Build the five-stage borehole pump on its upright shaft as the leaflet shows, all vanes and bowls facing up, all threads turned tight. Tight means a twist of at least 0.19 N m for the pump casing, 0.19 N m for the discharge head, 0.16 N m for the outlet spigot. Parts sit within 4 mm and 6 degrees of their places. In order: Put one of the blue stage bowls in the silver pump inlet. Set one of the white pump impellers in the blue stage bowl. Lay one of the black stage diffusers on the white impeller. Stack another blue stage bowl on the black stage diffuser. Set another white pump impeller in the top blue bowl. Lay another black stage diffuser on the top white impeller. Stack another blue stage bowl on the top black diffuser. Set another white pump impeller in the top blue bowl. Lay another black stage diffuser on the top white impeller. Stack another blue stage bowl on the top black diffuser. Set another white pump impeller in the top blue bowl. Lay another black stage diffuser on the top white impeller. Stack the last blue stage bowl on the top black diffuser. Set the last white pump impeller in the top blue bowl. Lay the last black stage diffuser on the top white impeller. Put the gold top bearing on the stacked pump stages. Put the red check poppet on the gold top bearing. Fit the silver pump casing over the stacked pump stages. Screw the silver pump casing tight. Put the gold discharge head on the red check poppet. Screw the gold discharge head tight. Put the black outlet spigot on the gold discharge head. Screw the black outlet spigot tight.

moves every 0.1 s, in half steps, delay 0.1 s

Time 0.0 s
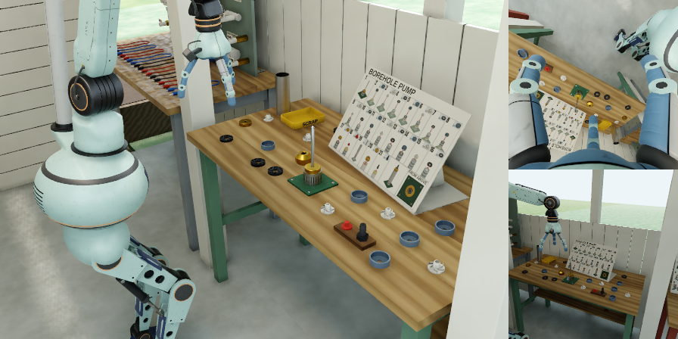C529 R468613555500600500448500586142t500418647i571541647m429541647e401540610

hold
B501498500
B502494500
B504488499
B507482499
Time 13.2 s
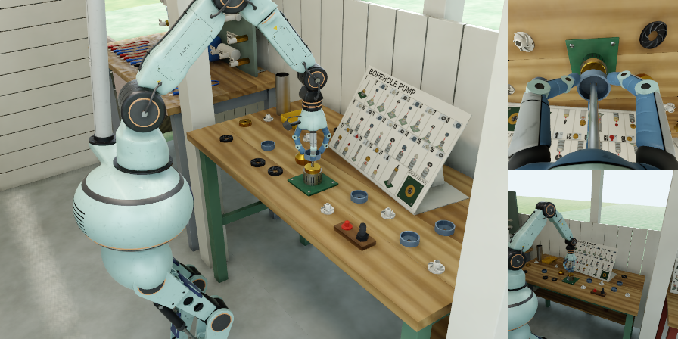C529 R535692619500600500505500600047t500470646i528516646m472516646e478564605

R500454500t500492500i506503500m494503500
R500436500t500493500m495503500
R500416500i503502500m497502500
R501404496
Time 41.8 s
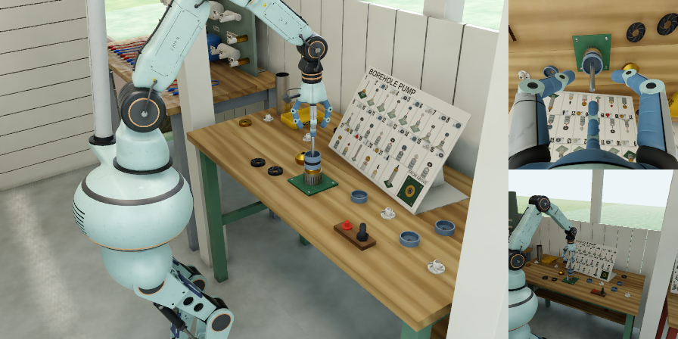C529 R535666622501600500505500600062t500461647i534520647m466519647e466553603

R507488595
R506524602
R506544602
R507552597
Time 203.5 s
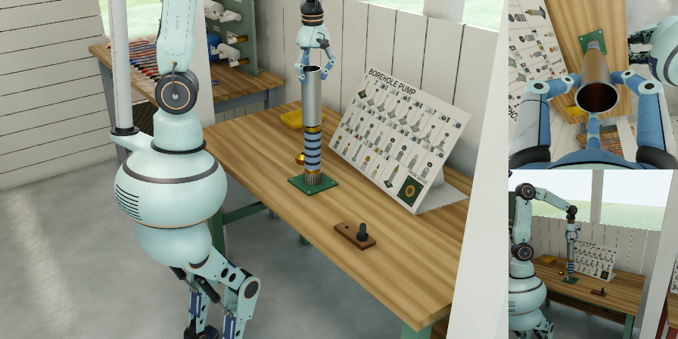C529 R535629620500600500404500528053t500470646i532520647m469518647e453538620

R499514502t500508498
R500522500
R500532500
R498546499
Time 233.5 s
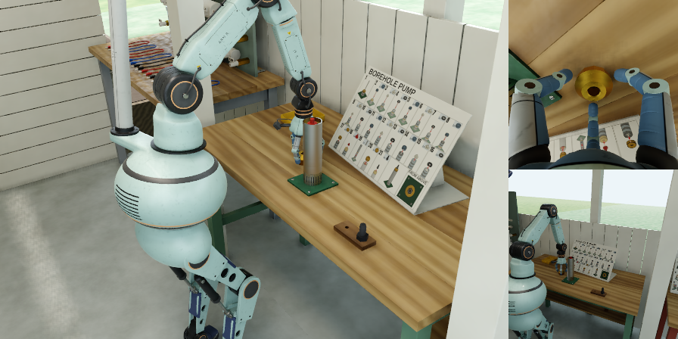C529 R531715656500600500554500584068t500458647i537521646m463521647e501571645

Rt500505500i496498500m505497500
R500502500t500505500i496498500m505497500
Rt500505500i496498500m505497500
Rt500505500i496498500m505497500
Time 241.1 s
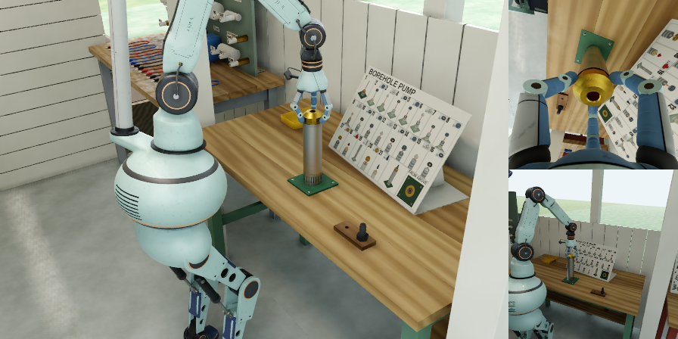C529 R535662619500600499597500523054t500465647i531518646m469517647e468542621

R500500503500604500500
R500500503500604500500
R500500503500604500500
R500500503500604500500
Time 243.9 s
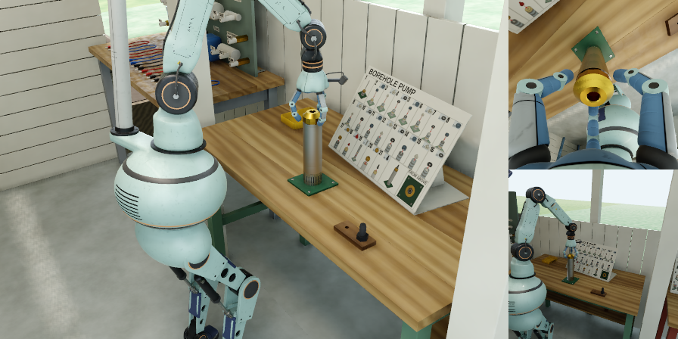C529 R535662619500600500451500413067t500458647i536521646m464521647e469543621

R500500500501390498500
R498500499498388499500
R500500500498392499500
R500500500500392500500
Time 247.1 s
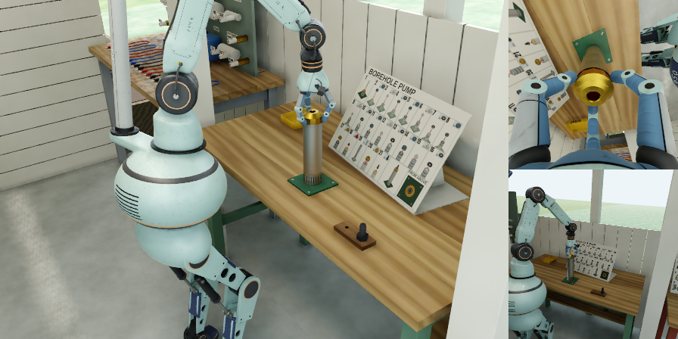C529 R535662619500600500406500535057t500464647i532519647m469518647e468542621

R500502500499550502500t500506498i493496498m506496498
R500502500499588502500t500511497i488494496m511493496
R500500500500606500500t500513496i486493495m514491495
R500500500500610500500
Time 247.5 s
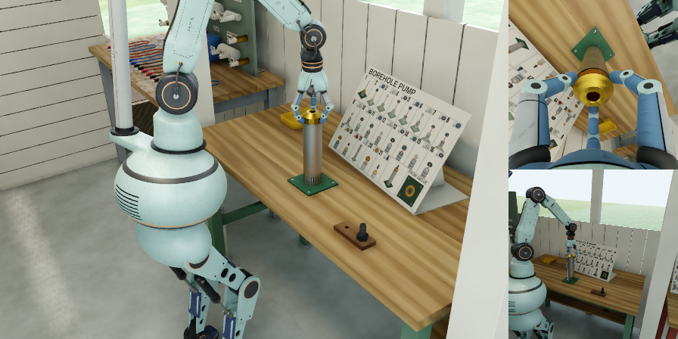C529 R535662619500600500431500572053t500465646i531517646m471518646e469543621

R500500500502608501500m512491496
R499500502502612501500t500511497i487494496
R499500502500610500500
R500498500500612500500
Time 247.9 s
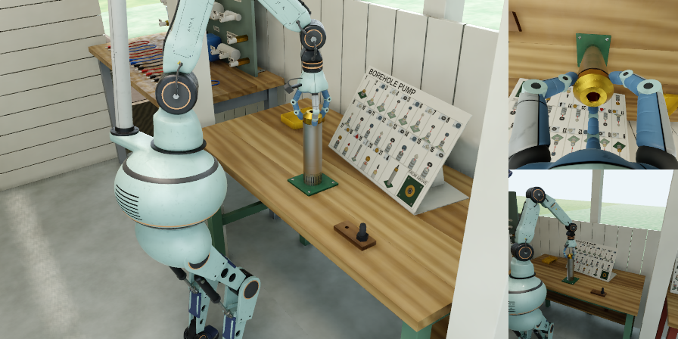C529 R535662619500600500516500599053t500466646i530517646m470517646e469542621

R500500500500608500500
R500500500502608501500
R500498500502610501500
R500500500500610500500
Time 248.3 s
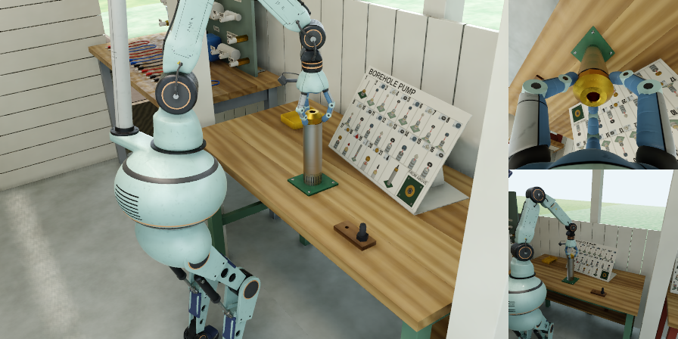C529 R535662619500600500583500555053t500466646i530517646m470517646e469542621

R499500502500608500500
R500498500502608501500
R500500500502612501500m513490495
R500500500500610500500
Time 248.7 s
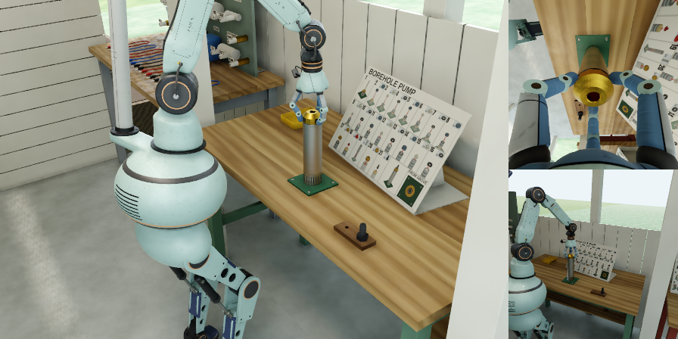C529 R535662619500600500599500488053t500466646i530517646m470517646e469542621

R500500500500612500500
R500500500500610500500
R500500500500612500500
R500500500500610500500
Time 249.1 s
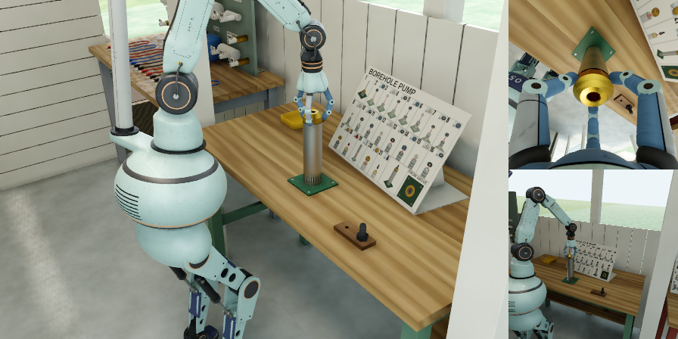C529 R535662619500600500550500413053t500466646i530517646m470517646e469543621

R500500500500610500500
R500500500500612500500
R500498500500612500500
R500498500500610500500
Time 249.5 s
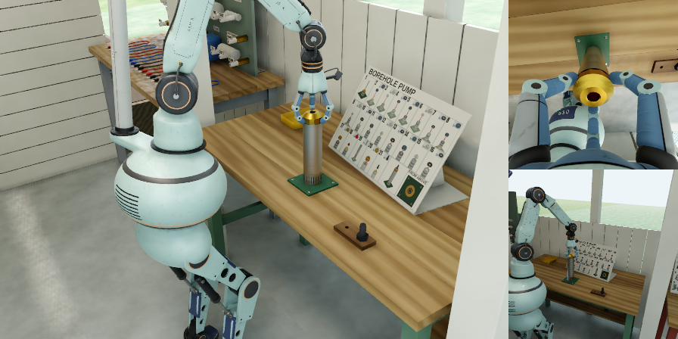C529 R535662619500600500470500405053t500466646i530517646m470517646e469543621

R500500500500610500500
R500500500500608500500
R500500500500610500500
R500500500500604500500m512490496
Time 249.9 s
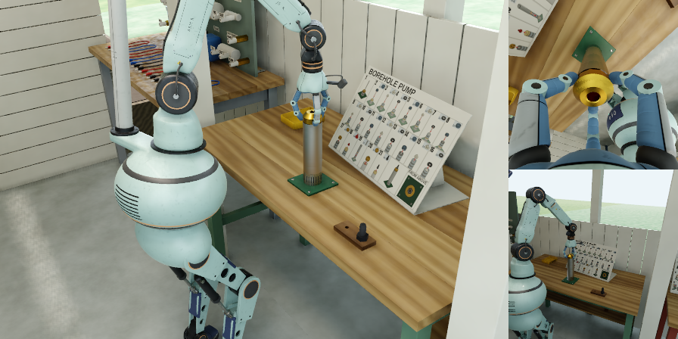C529 R535662619500600500415500447053t500466646i530517646m470517646e469543621

R500498500500566500500
hold
hold
hold
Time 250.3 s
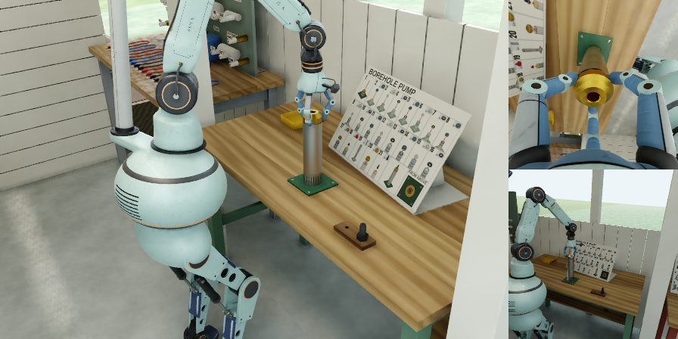C529 R535662619500600500401500484053t500466646i530517646m470517646e469543621

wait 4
R498498499500498500500t500506499i494496499m506495498
R498498499500496500500t500500499i499500500m501500500
R497498500500496500500t500498500i502501500m498501500
R497498500500488500500t500496500i504502500m497502500
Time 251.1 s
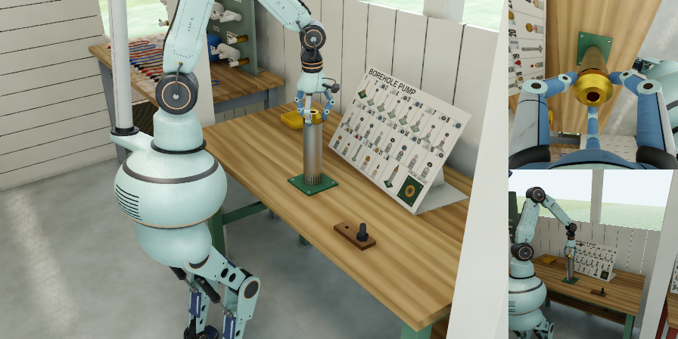C529 R535662619500600500402500482054t500465647i530518646m469517646e469543621

R500500500500450500500t500495500i505503500m495503500
R500500500500412500500t500495500i504502500m496503500
R500500500500396500500t500497500
R500500500500390500500t500499500
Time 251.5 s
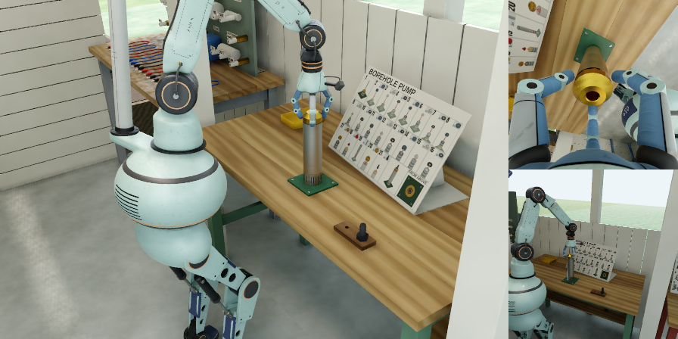C529 R534662619500600500419500441065t500459646i535520646m465520646e468542621

R500500500501388498500
R500500500501388498500
R500500500500392500500
R500500500500390500500
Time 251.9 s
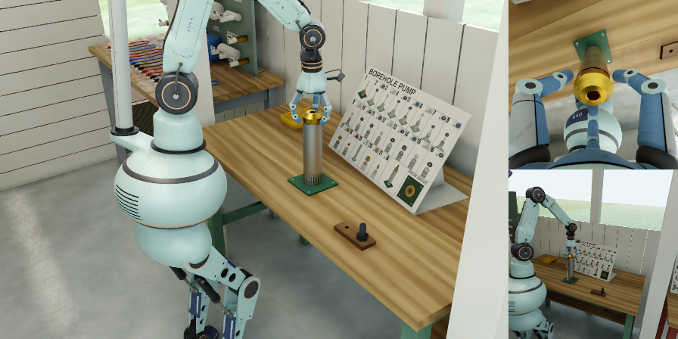C529 R534662619500600500479500402067t500458647i535521646m464520646e468542621

R500500500500388500500
R500500500500390500500
R500500500501392498500
R500500500501390498500
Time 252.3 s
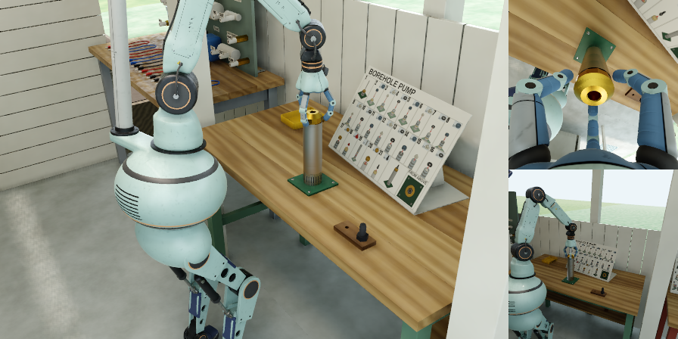C529 R534662619500600500557500418067t500458647i535521646m464520646e469542621

R500500500498390499500
R500500500498390499500
R500500500500390500500
R500500500500392500500
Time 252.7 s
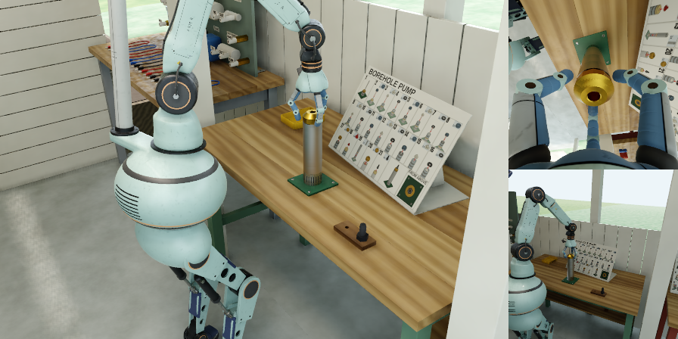C529 R534662619500600500599500486067t500458647i535521646m464520646e468542621

R500500500500390500500
R500500500500388500500
R500500500500392500500
R500500500498390499500
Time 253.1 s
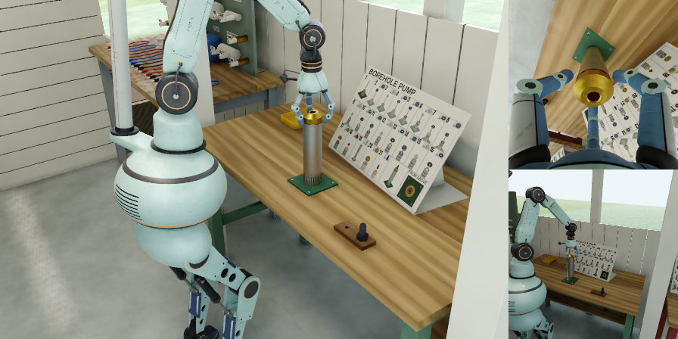C529 R534662619500600500578500563067t500458647i535521646m464520646e468542621

R500500500498388499500
R500500500500388500500
R500500500500390500500
R500500500500392500500
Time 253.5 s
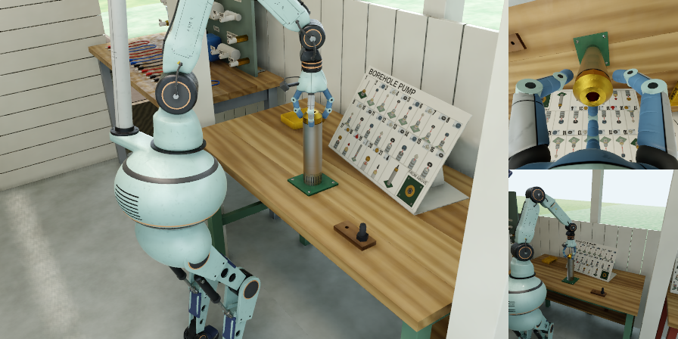C529 R534662619500600500506500600067t500458647i535521646m464520646e468542621

R500500500500390500500
R500500500498390499500
R500500500500392497500
R500500500500400500500
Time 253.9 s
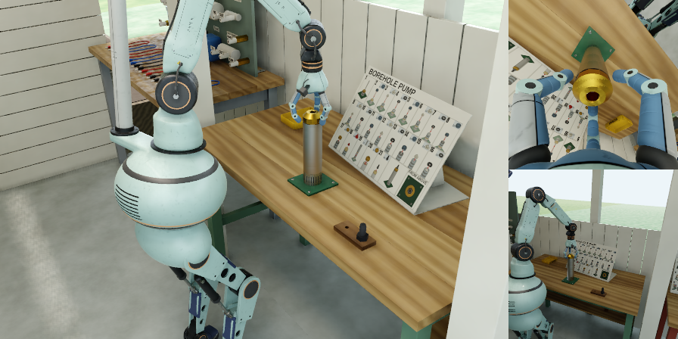C529 R534662619500600500431500572067t500458647i535521646m464520646e468542621

R500500500500436500500
R500500500500476500500
hold
hold
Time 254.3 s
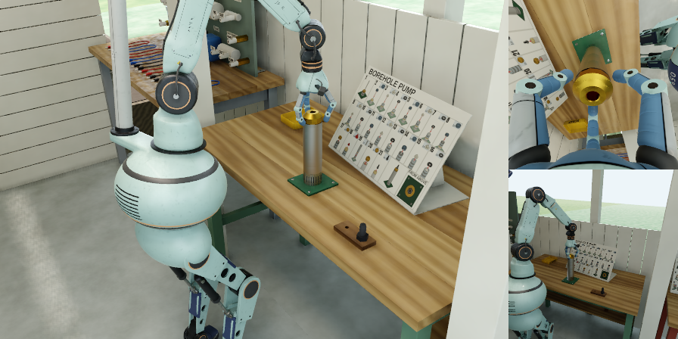C529 R534662619500600500405500531067t500458647i535521646m464520646e468542621

hold
hold
R500502500
hold
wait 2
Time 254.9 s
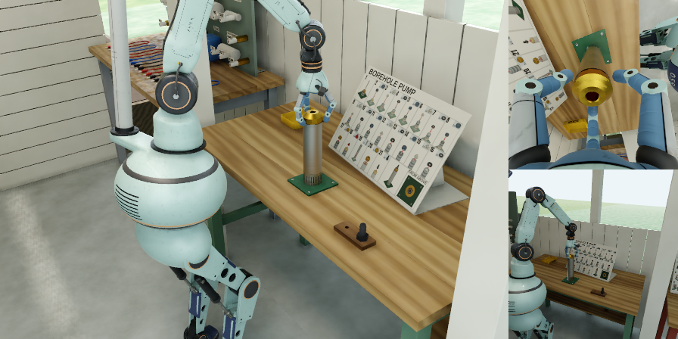C529 R534662619500600500405500532067t500458647i535521646m464520646e468542621

R500500500500502500500t500505500i496498500m504498500
R500500500500504500500
R500500500500506500500t500505500i496498500m504498500
R500500500500506500500t500505500i496498500m504498500
R500500500500506500500t500505500i496498500m504498500
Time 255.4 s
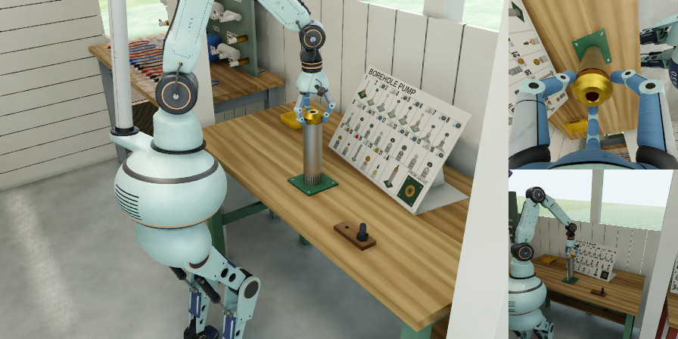C529 R534662619500600500406500535058t500463647i532519646m468518646e468542621

R500500500500512500500t500499500i496498500m504498500
R500500500500548500500t500502499i498498499m502499499
R500500500500586500500t500507498i493496498m507495498
R500500500500604500500t500512497i488493496m512492496
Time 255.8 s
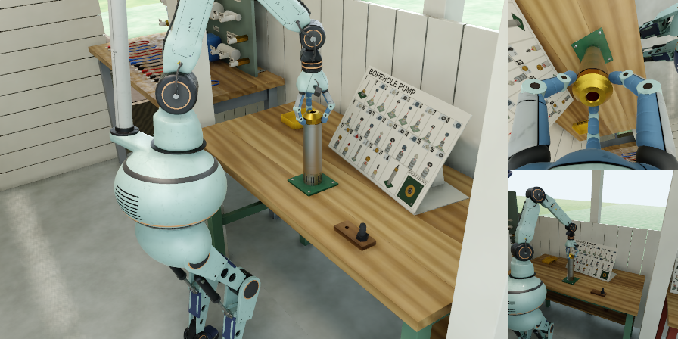C529 R534662619500600500414500550055t500463647i530517647m470518647e468542621

R500500500502610501500t500513497i486493496m513490496
R500500500502610501500
R500500500500610500500
R500500500500610500500t500511497m513490495
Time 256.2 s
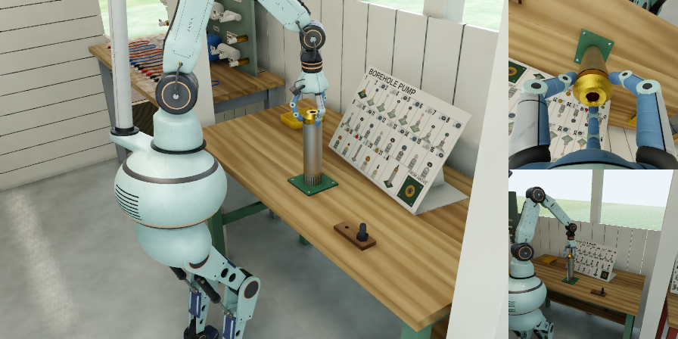C529 R534662619500600500476500597052t500466646i529517646m470518646e469542621

R500500500502608501500
R500500500502608501500
R501500498499610502500
R498500499500608500500
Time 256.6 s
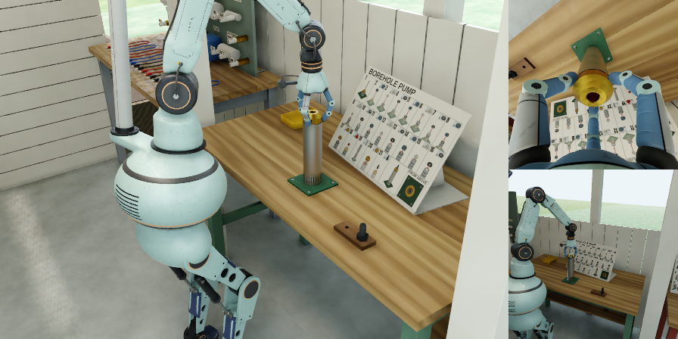C529 R534662619500600500562500578052t500466646i529517646m470518646e469543621

R498500499500610500500
R498500499502610501500
R498500499502610501500
R498500499500610500500
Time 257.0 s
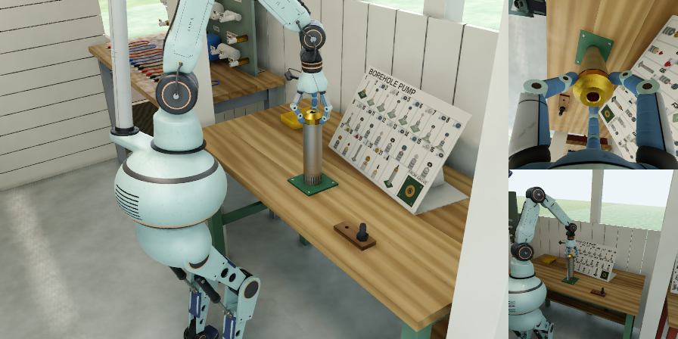C529 R535662619500600500598500519052t500466646i529517646m470518646e469543621

R498500499500610500500
R498500499500610500500
R498500499502612501500i486493495m512489495
R498500499502612501500
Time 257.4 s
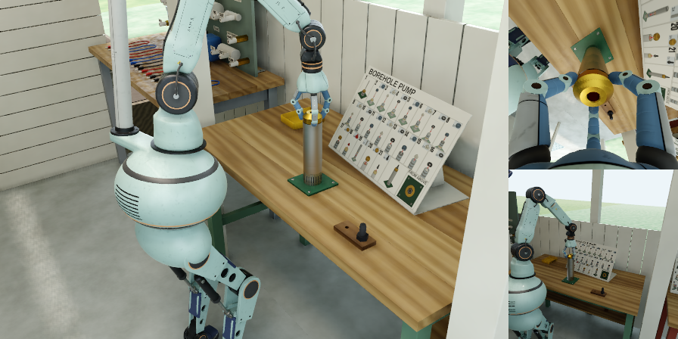C529 R535662619500600500574500433052t500466646i529517646m471518646e469543621

R498500499500608500500
R498500499500608500500
R497500500500610500500
R497500500499608502500
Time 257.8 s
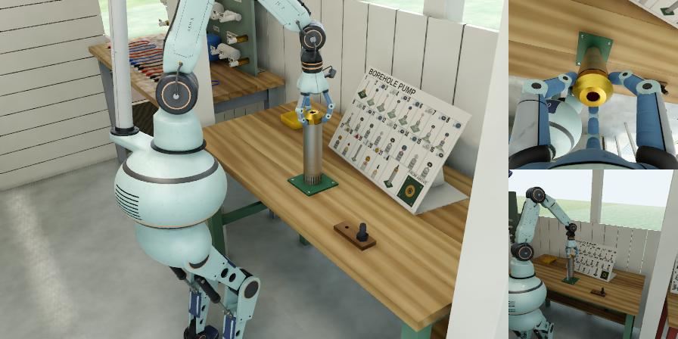C529 R535663619500600500511500401052t500466647i529517646m470518646e469543621

R497500500500608503500
R497500500502610501500
R497500500500608500500
R497500500500612500500
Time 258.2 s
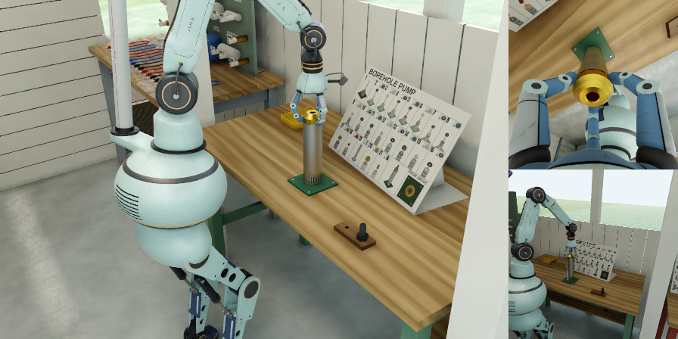C529 R535663619500600500436500423052t500465647i529517646m470517646e469543621

R499500502500602500500
R499500502500566500500i486494496m511489496
hold
hold
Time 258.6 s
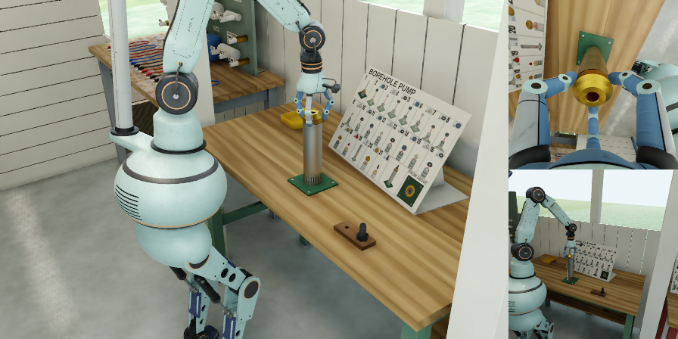C529 R534663619501600500401501483052t500465647i529517646m470517646e469542621

hold
Rt500506498i493497498m506495498
R500500500500494500500t500499500i500499500m501500500
R500500500500492500500t500498500i502501500m498501500
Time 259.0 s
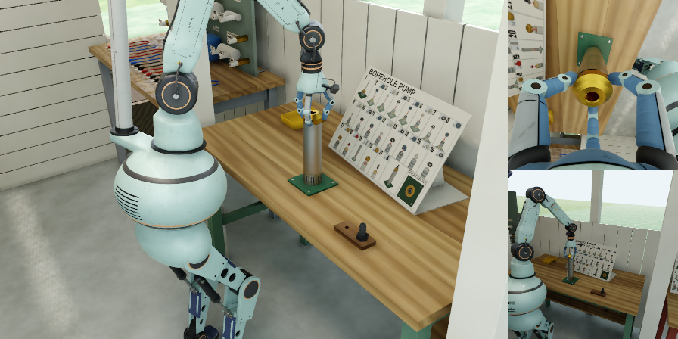C529 R534663619501600500401501483053t500465647i529517646m469517646e469542621

R500500503500486500500t500496500i504502500m497502500
R502500501500454500500t500495500i506503500m495503500
R500500500500418500500i506503500m496503500
R500500500500400500500i504502500
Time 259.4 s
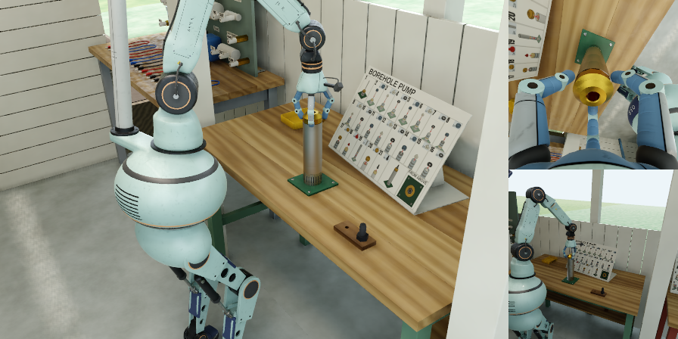C529 R535663619500600500409500459063t500460647i533520646m465519646e469543621

R500500500500394500500
R500500500500398500500
R500500500500398500500
R500500500500396500500
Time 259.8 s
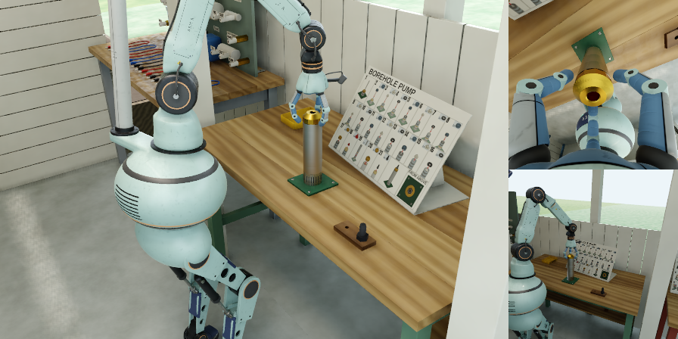C529 R535663619500600500463500407067t500458647i536521646m464520646e469543621

R500500500500396500500
R500500500500396500500
R500500500501396498500
R500500500501398498500
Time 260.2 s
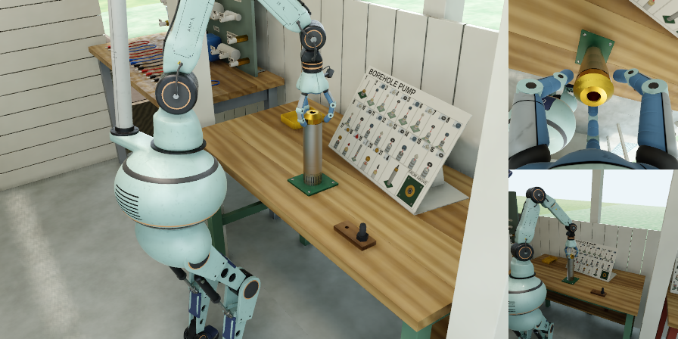C529 R535663619500600500548500412067t500458647i536521646m464520646e469543621

R498500499500398500500
R500500500498396499500
R500500500500398500500
R500500500500396500500
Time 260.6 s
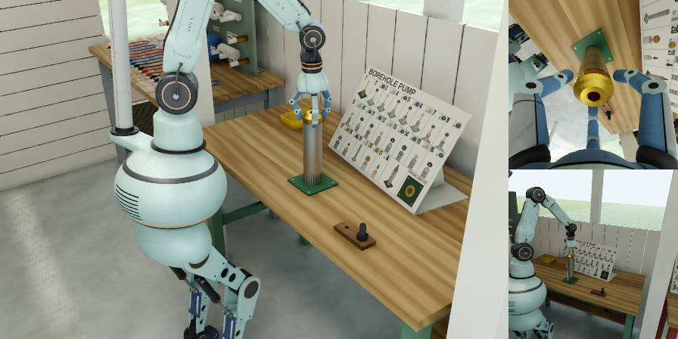C529 R534663619500600500592500462067t500458647i536521646m464520646e469543621

R500500500500396500500
R500500500500396500500
R500500500500396500500
R500500500500396500500
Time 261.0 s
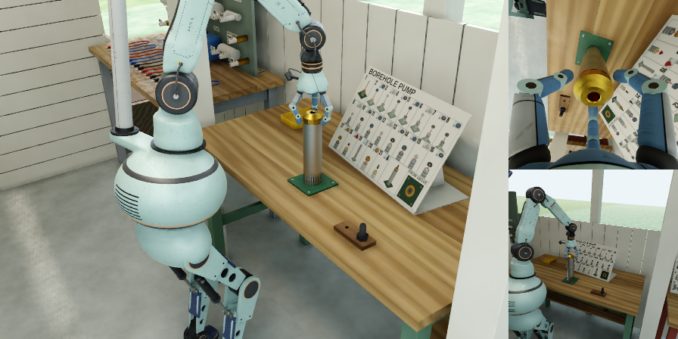C529 R534663619500600500593500537067t500458647i536521646m464520646e469543621

R500500500498396499500
R500500500498398499500
R500500500500402500500
R500500500500440500500
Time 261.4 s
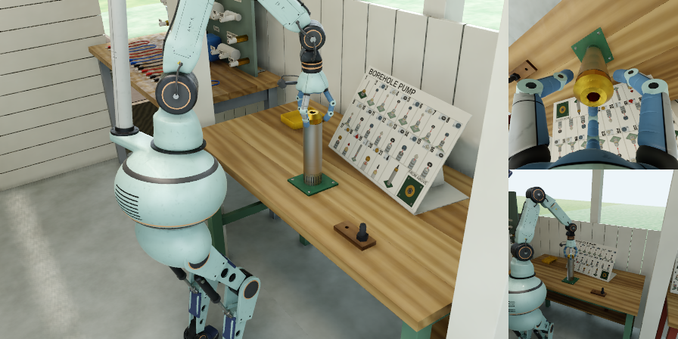C529 R534663619500600500533500594067t500458647i536521646m464520646e469543621

R500500500500478500500
R500500500
hold
Rt500505500i496497500m504498500
R500500500500502500500
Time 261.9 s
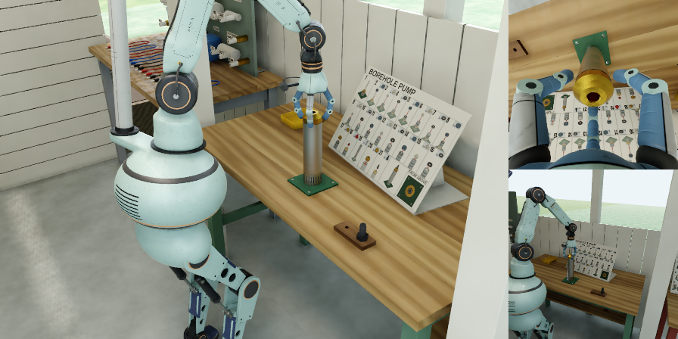C529 R534663619500600500524500597067t500459647i536521646m464520646e469543621

R500500500500504500500t500505500m504498500
R500500500500506500500t500505500i496498500m504498500
R500500500500506500500t500505500i496498500m504498500
R500500500500506500500t500505500i496498500m504498500
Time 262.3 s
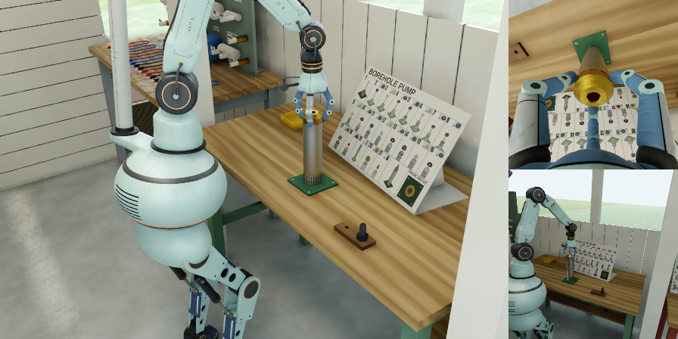C529 R535663619500600500527500596055t500465647i531518646m469518647e469543621

R500500500500512500500t500503499i497498499m504498499
R500500500500544500500t500510497i488493496m513492496
R500500500500578500500t500517494i479488492m521487492
R500500500500596500500t500520493i476487490m523485490
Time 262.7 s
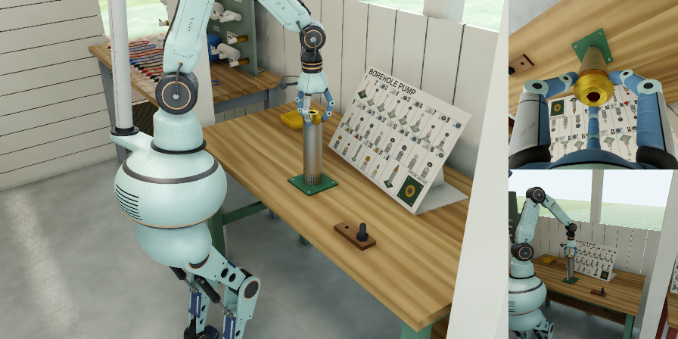C529 R535663619500600500549500587053t500466647i531517646m470518646e469543621

R500500500502598501500
R500500500502598501500
R500500500500596500500
R500500500500598500500
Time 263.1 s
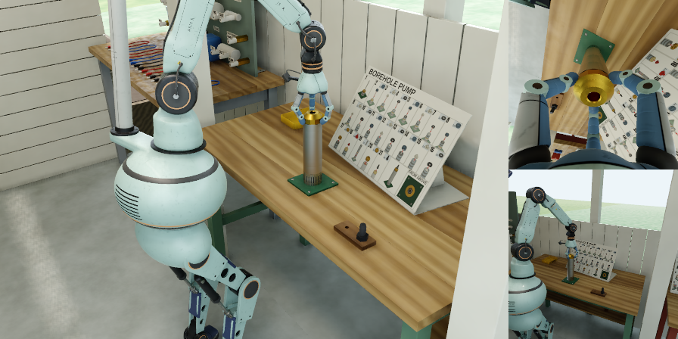C529 R535663619500600500594500533051t500467646i530516646m471518646e469543621

R500500500500600500500
R500500500500598500500
R500500500500598500500
R500500500500598500500i475490490m520484490
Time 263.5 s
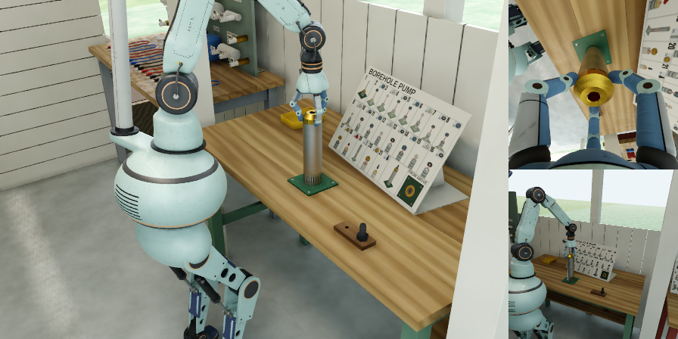C529 R534663619500600500592500461051t500467646i531515646m472519646e469543621

R500500500500592500500
R500500500500562500500i473494490m517481491
Ri470499490m513475491
Ri470504491m512471491
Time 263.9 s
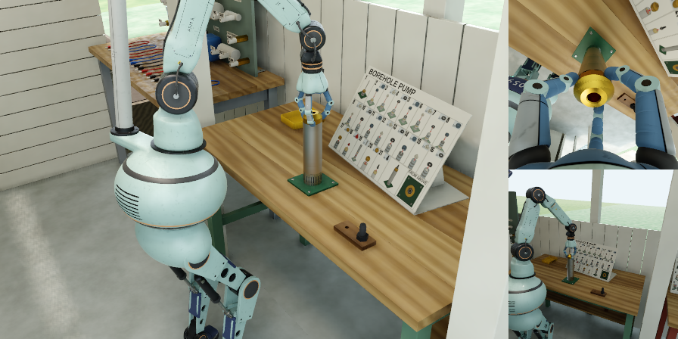C529 R535663620500600500560500420051t500467646i533507645m476526645e469543621

Ri470506491m511469490
Rt500515495i477502494m511477493
R498496496t500505499i493500499m504494499
R497492498t500499500i501500500m500501500
R497482498t500497500i503501500m497502500
R498470496500500500500t500496500i504502500m496502500
